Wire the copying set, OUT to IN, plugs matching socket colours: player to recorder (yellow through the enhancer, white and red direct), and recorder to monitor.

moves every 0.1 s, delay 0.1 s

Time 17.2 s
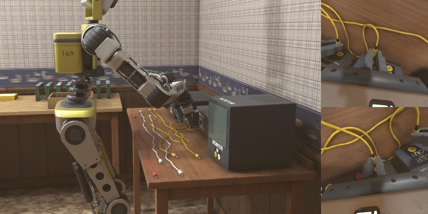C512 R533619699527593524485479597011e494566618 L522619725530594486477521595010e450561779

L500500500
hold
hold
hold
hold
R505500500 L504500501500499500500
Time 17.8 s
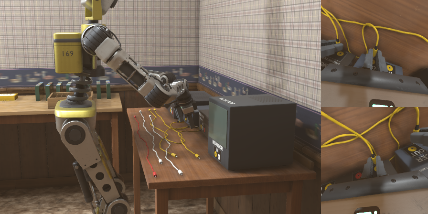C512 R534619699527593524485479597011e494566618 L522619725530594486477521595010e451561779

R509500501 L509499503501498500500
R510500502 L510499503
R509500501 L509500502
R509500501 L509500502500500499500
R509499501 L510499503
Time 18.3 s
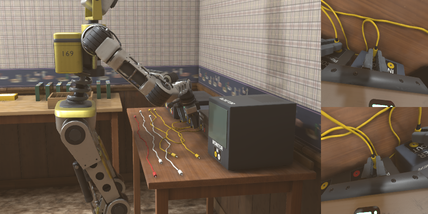C512 R538619700527593524485479597011e495565619 L526619726530595488475520595010e453561778

R510499500500500499500 L511498504500499498500
R512499500500501498500 L512498504500499497500
R512498500500501497500 L512498505
R513498499 L514497505
R512498499 L513497504501499497500
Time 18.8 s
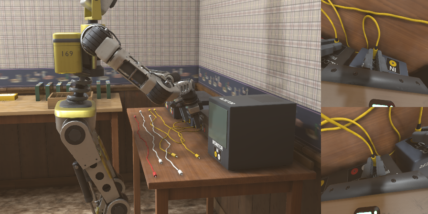C512 R541619700527593524485479597011e496563621 L529619727530594487475521595010e455561777

R513498499501501497500 L513497504
hold
R511499499 L512497504
R506500499500501498500 L507498502
R502500499500501499500 L503498501500500498500
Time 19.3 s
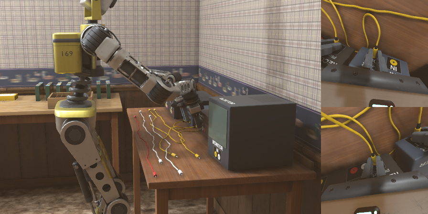C512 R541619700527593525485479597011e496563621 L529619727529595487475520595010e455561776

R501500500500500499500 L502499501
L502499501
hold
hold
R501500500500500500500 L500499500
R500500500500500500510 L499500500500500500510
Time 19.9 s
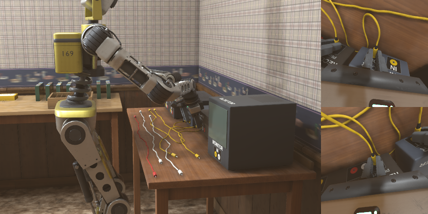C512 R541619700527593525485479597011e497563621 L529619727530594487475521595010e455561777

R499500500
hold
L499500500
R500499499 L499500500
R498494498e499502498 L498497500
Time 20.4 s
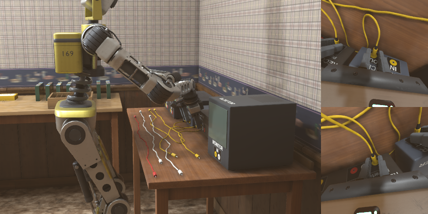C512 R541619700527593525485479597021e496563621 L529619727530594487475521595020e455560777

R495487494 L496492501500499500500
R489481483499503500500 L493485503501496500500
R486477471499508500500 L489481505501493500500e493498507
R485483460499512500500 L484482508501489500500
R486491453498515501500 L479487512502486500500
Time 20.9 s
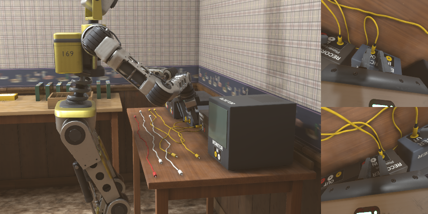C512 R535609688530593520496480598021e495563608 L523611729531595492465520592020e451559781

R487495450497516501500 L478491515502485500500
R488496449497517500500e484501464 L477495517502484501500
R489498449498517500500e482501465 L478497518502484501500
R490499449498516501500e482497465 L480498520502485501500
R491500449498516501500 L482498522502485501500
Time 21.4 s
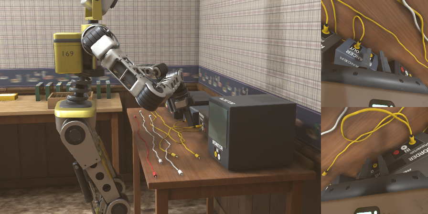C512 R529607662533594508523483596021e489563592 L512608737532595504442516580020e444558785

R491500449498517501500 L482499522502484501500
R491500448498517501500 L483499523502484501500
R492500448498516501500 L484500523502485501500
R492501449497516501500 L484500523502485502500
R492501449498516502500 L484500524502484502500
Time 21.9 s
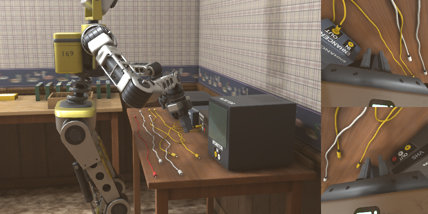C512 R525607633532594494553487584021e478557573 L503607750527595516421513559020e436555791

R492500449498516502500 L484500524501484502500
R491500449498516501500 L484501524501485502500
R491501449498517501500 L484502524502485501500
R492502449498517502500 L484503524502485501500
R492503449499516502500 L484503524501484502500
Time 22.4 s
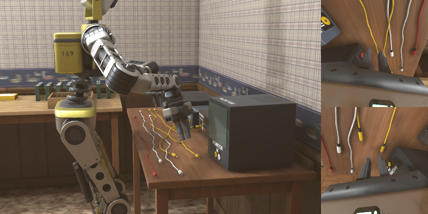C512 R520608602525595480579492561021e465540555 L493608765517595526405508531020e427550796

R491505449499516502500 L484504523501484502500
R491507449499516502500 L484506522501485502500
R491508450499516501500 L484508522501485502500
R491508455499517501500 L485509519501485502500
R492508463499516502500 L487508515501485502500
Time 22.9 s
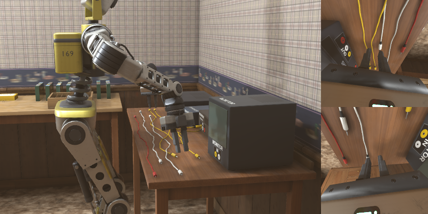C512 R516611577516595473593495537021e459526550 L484611776506595530400505504020e422546798

R495506474499512502500 L491506511500488502500
R497504484499508501500 L495504507500492501500
R498502493
L499500500
R500500500
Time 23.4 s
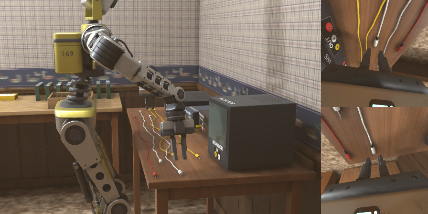C512 R514614567509595470598497521021e458523549 L481613780499595531401503488020e420546798

L500500500
hold
hold
hold
L501500499
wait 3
R500506499 L500507501
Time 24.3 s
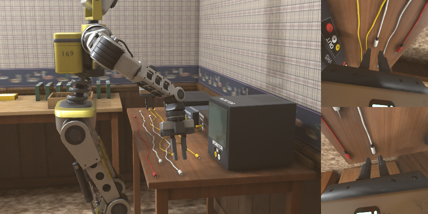C512 R514613567509595470598497521021e458523549 L481613780499595531401503488020e421546798

R501514499 L500514501500499500500
R500519500500500501500 L499519501
R500520500 L500521501
R500518500 L500518500
R500514500 L500513500
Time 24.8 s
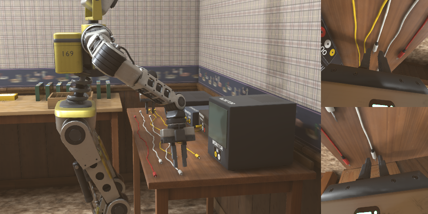C512 R514621566508595470598498521021e459528550 L481621780499595531401503487020e421549797

R500508499 L499508500
R500503500 L500504500
R500501500
hold
L500500500
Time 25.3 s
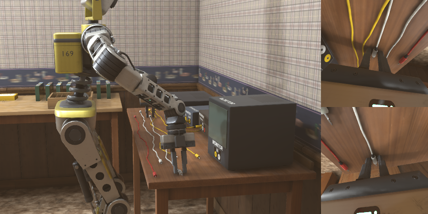C512 R514625566509595470598498521021e459532551 L481625780499595531401503487020e421551796

R500500500500500500480 L500500500500500500479
hold
hold
hold
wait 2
R500493502 L500498500
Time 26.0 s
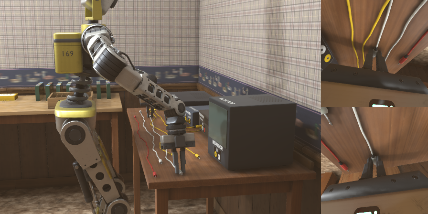C512 R514625566509595470598498521011e459532551 L481625780499595531401503487010e421551796

R501486507 L500496500
R503477519500497500500 L500492500500504501500
R504472531500492500500 L500488500500508501500
R504475540501487499500 L501486500500513501500
R505484547501484499500 L502486500500517502500
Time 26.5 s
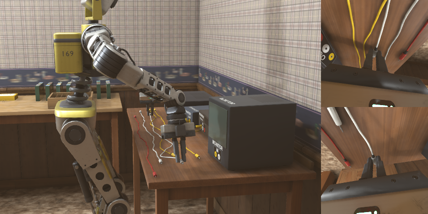C512 R515616574511595471596498527011e460529550 L481622780500595531400502493010e421549797

R506489550500483499500 L502486500500518502500
R506492550501482499500 L502487501500518501500
R506494551501482500500 L502487501500518501500
R506497551501482500500 L503486500500518502500
R506500551501482499500 L506487501501518502500
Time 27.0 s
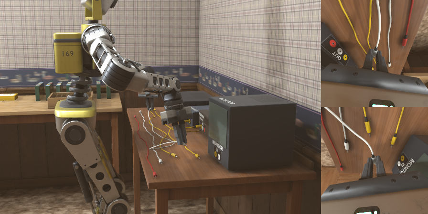C512 R518609601521595477582496557011e466542556 L482614780508595530404499527010e419542800

R506501551501482499500 L508490501501518501500
R506501552501482499500 L510495501501518501500
R506502551501483499500 L512500502501518501500
R506502551501483499500 L512505502501518501500
R505502551501482500500 L510509502501518501500
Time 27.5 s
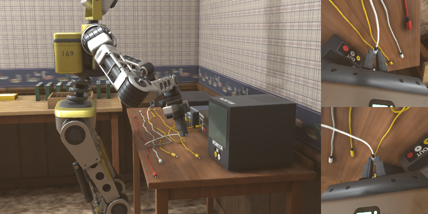C512 R521610630528595487558494581011e476557571 L487610781516595528419496559010e418538801

R505502551501482500500 L508511501501518501500
R506502551502482500500 L507512501501518501500
R506504551502482500500e515512535 L507512501501518501500
R506506551501482500500 L508511501501518500500
R505508550501483499500 L510508501501519500500
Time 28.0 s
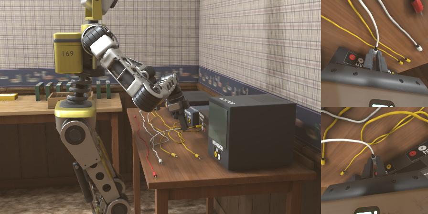C512 R524612662531595501524492597011e488565594 L492617782523595522447493585010e419540801

R506510550502483499500 L511506502502519501500
R508513548502482500500 L512505502502518501500
R510513544501483500500 L513503501501517500500
R516510531501487500500 L511501501501513500500
R521507518501491500500e505497517 L508501501501509500500
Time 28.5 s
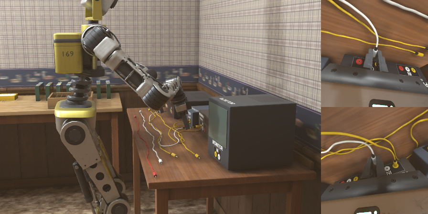C512 R528618688529595512491490599011e494565612 L498619783529594516479490597010e421541800

R518504508 L505501500500505500500
R512501503501499500500 L503500501
R506500500
hold
hold
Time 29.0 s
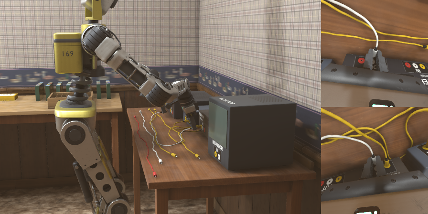C512 R535619691528595515485489598011e495564615 L501620783530594514485490598010e422541800

R503501500 L504500501
R506501501499500501500 L507499501
R508500501 L509499501
R509499501500500500500 L509500501
R509499501 L509499501
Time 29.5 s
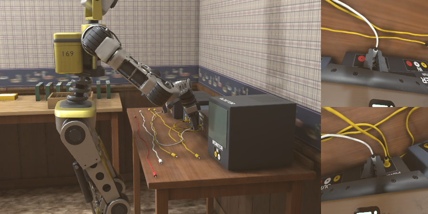C512 R538619691527595514485490598011e496564617 L503619784530594514485490598010e423542800

R510500501500500499500 L509498501501500499500
R511499500500501498500 L511498501501501498500
R512499499 L513497501500501497500
R513499499501501497500 L513496501
R514499499 L515496501500501496500
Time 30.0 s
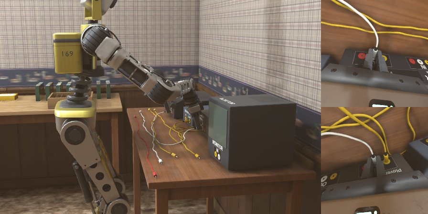C512 R541619692527595514485490598011e497563618 L506619784529594515485489598010e426544799

R513499499 L513496501
R513499499500501497500 L514496501
hold
hold
R508499499500501498500 L509497500500500497500
R504500499500501499500 L505498500500500498500
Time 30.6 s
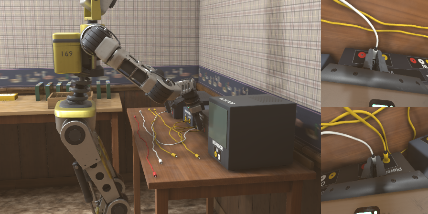C512 R542619692527595514485489598011e497562619 L507619784529595514486489598010e427545798

L504498500
R504500498
R504500499
hold
L504499500
R502500499500500499500 L502499500500500499500
R500500499499500500510 L500500500500500500510
R499500499 L499500500
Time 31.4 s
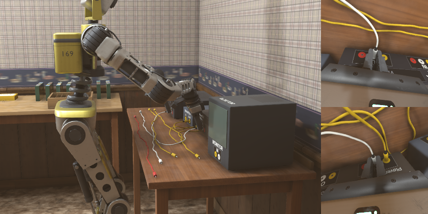C512 R542619692528595515485489598011e497562618 L507619784529594514485490598015e427544799

hold
hold
hold
R498496499 L499498500
R496491498 L497494499500499500500
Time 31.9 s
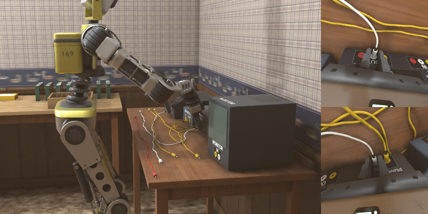C512 R541619692527595514485490598021e497562618 L507619784529594514485490598020e426544799

R492483495501503500500e499501491 L495489498500496500500
R489478489501507500500 L493485499500492500500
R487481480500512500500 L491483500499488499500
R486488473500515500500 L488485502499484499500
R486493470500516500500 L485489505499482500500
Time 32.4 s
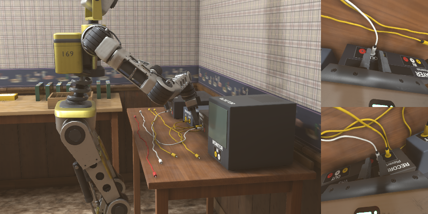C512 R537610687529595512496489599021e497562612 L504613784528594517474490596020e424541800

R487495469500516500500 L484492508499482500500
R488497468500515500500 L484494510498482499500
R490497467500515500500e487505477 L485495512498483499500
R491498467500516500500 L487496515499483499500
R492499467500516500500 L488497517499482499500
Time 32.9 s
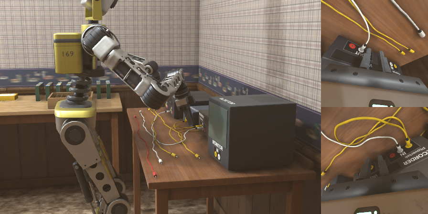C512 R530607669532595503525488596021e492564599 L495608788523595523443493582020e419536802

R493500467500516499500 L490498518499482499500
R493500466500516499500e493490475 L492499518499483499500
R493500466500516500500e494488475 L493499519500483499500
R494500467500516500500 L494500519500482499500
R494501467500515500500 L495500519499482499500
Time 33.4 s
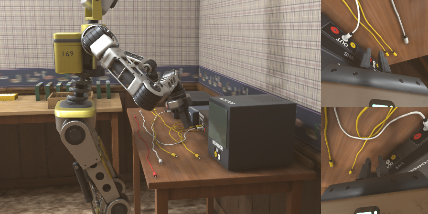C512 R526607648532594493556487582021e485561583 L489607799515594529417496555020e416532803

R494500466500515500500 L495500520499483499500
R495501466500516500500 L496501520500483499500
R496502466500516500500 L496502520500482498500
R498503466500516499500 L497503520500482498500
R500504466500516499500 L498505519500483499500
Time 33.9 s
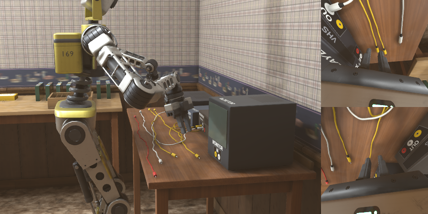C512 R523608631529594485576487563021e479557573 L487608809508595532404499527020e416532803

R504506467500516500500 L499507518500483499500
R507508468500516500500 L499508518500483498500
R508509472500515499500 L500508516500482498500
R509509477500515499500 L501508513500483499500
R507507484500512500500 L502506509501487499500
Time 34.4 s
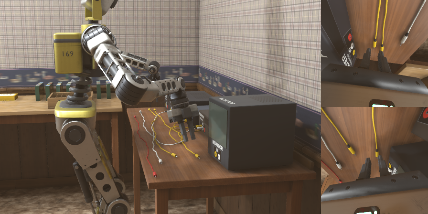C512 R526612612524594476593485535021e473553566 L486612820498595532401502489020e420537802

R505504491499508500500 L501504505501492499500
L500501502500496500500
L500500501
R500500500
hold
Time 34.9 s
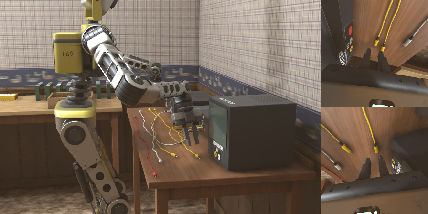C512 R528613609521594473596486525021e473553566 L487613822495594533402502479020e421539801

R501501500500500500496 L500501500
R505506500 L500507500500503499500
R508512501 L500514500500505499500
R509517501 L499518500501506500500
R507519501501499500500 L500520500501506500500
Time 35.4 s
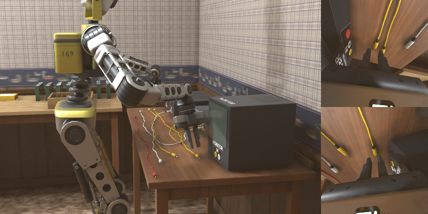C512 R531618609521594473596486525017e474556568 L486619822498594533401503485020e421540801

R504517500 L500518500500503500500
R501514500 L500514500
R500508501 L500508500
R500503500 L500504500
R500501500
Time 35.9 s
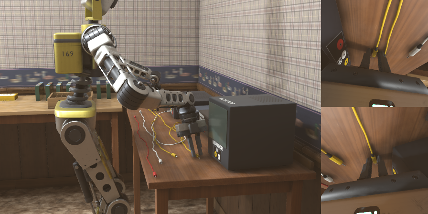C512 R532624609521594474595486526017e474558570 L487625822499594533401503487020e422543799

hold
R500500500500500500483 L500500500500500500479
hold
hold
hold
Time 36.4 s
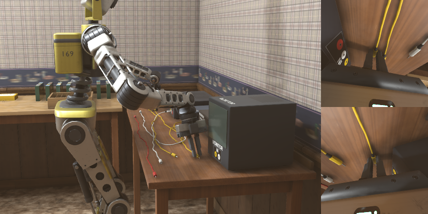C512 R532625609521594474595486526011e474558570 L487625822499594533401503487010e422543799

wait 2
R499494503 L500498500
R498486509e501502502 L500494499500501500500
R497477520500496500500 L500488498500504500500
R495473533500492500500 L500483497500508501500
R493477543500487499500 L499481495500513501500
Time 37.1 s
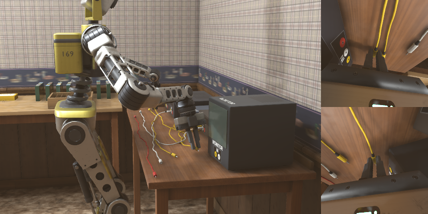C512 R531617616523594475594485530011e475558571 L487621821500594534400503492010e421541800

R492484549501483498500 L499482493500517502500
R492489551501482498500 L498484491500518502500
R492492552501482498500e518504523 L497485489500518501500
R492494553501481498500e522498524 L497487486500518502500
R491496553502481499500e522497526 L498490483500518502500
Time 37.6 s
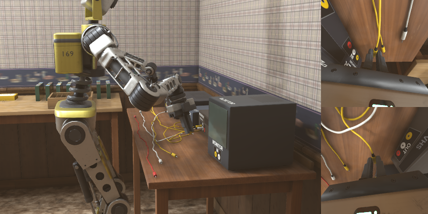C512 R526609643533593485579482558011e483561582 L485612817508594533403500524010e415532803

R491499552502482499500 L499494482501518502500
R491501552502482499500 L500498481501518501500
R491502553502481499500 L502500480501518501500
R492502553502481499500 L502501480501518502500
R492501552502482499500 L503503481501518501500
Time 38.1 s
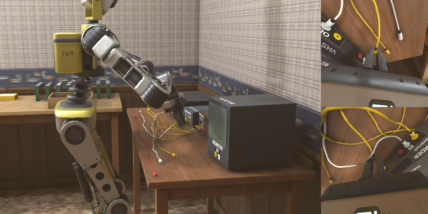C512 R521609673537593501553478582011e492563599 L486610806516594530417496556010e413528803

R491501552503482499500 L503504481500518501500
R491502552503481499500e504503534 L503505481501518501500
R491502552502481499500e503502535 L504507482501518501500
R492503553502482499500e503499536 L505509483501518501500
R492505552503482500500e501498535 L506511485501518501500
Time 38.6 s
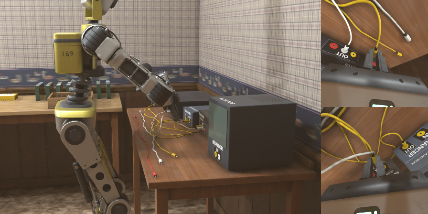C512 R515611705535592519517474595011e496564622 L488613795525594524445493583010e413530803

R491507552503481500500e499498535 L509512488501518501500
R492509551503481500500e497497536 L512512491502518500500
R494511550502482500500e495496536 L515510495502518500500
R497512547502483500500e493494535 L517507498501517500500
R507510535502486500500 L515503500501514500500
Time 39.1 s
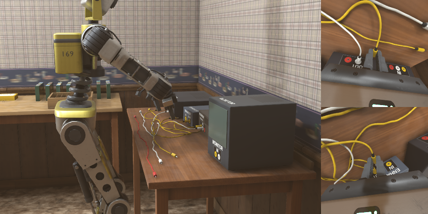C512 R511616730527591532486471595011e495562639 L494619791530594518473490596010e416535802

R517507522502491501500 L512501501501509500500
R517504511501496501500 L508500501501504500500
R512501504 L505501501500501500500
R506500501
hold
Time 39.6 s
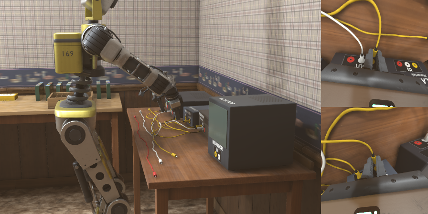C512 R518618740522590536476469592011e493558649 L499620791532593515485489598010e419538801

L500499500
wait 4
R501501499
hold
R500500500
hold
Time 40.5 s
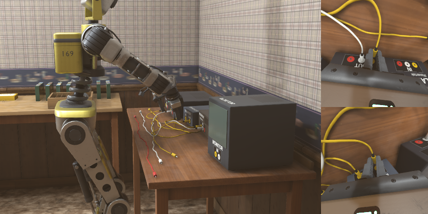C512 R518619739522591536476469592011e493558649 L499619791532593515485489598010e419538801

hold
R504500501500499500500 L504500500500501501500
R508500503500499501500 L508500501
R509500503 L510500501
R508500502 L509500500
R509500502500500499500 L509499501
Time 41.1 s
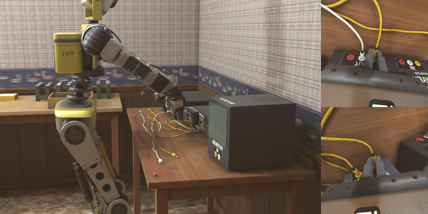C512 R521619740521591536475469592011e493557651 L502619792531594515486489598010e421539801

R510500502 L510499501500500499500
R511499501 L511498501500500498500
R513499501501501498500 L512497500500501497500
R513500500501501497500 L513497500
R515500500 L515497500
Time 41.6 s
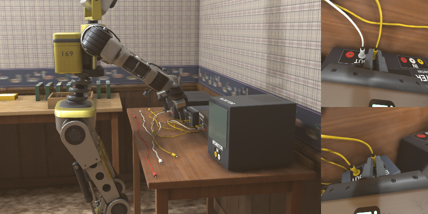C512 R524619741520591536475469592011e493556653 L505619792531594515486489598010e423542800

R516499501 L514497500499501496500
R516499501 L514496500
hold
R511500499 L513496500
R506500499 L509497500500501497500
